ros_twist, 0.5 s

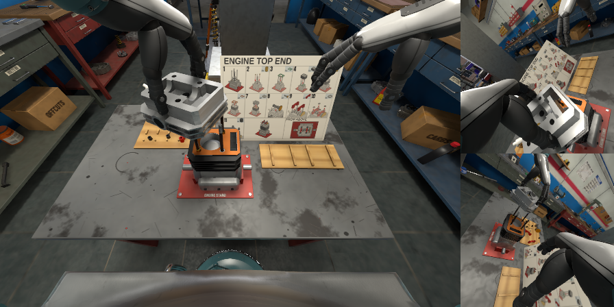R 432 -216 329, 0 0 -100, 50 87 0, 96, tips 16 -12 123, 21 105 124, 4 106 126. L 417 82 345, -1 0 -100, -88 47 1, 80, tips 15 1 125, 22 -94 125, 4 -94 125. Base. Head 0 55. Camera 181 0 496, 57 0 -82, 0 -100 0

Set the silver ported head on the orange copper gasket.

right_twist: {linear: {x: 0.000, y: 0.000, z: 0.000}, angular: {x: 0.00, y: 0.00, z: 0.00}}
right_gripper: {position: 0.096}
right_thumb: {thumb_x: 0.000, thumb_y: 0.000, thumb_z: 0.000}
right_index: {index_x: 0.000, index_y: 0.000, index_z: 0.000}
right_middle: {middle_x: 0.000, middle_y: 0.000, middle_z: 0.000}
left_twist: {linear: {x: 0.020, y: -0.062, z: -0.012}, angular: {x: 0.00, y: 0.00, z: 0.72}}
left_gripper: {position: 0.065}
left_thumb: {thumb_x: 0.000, thumb_y: 0.000, thumb_z: 0.000}
left_index: {index_x: 0.000, index_y: 0.000, index_z: 0.000}
left_middle: {middle_x: 0.000, middle_y: 0.000, middle_z: 0.000}
cmd_vel: {linear: {x: 0.000, y: 0.000}, angular: {z: 0.000}}
head: {pan: 0.00, tilt: 0.00}
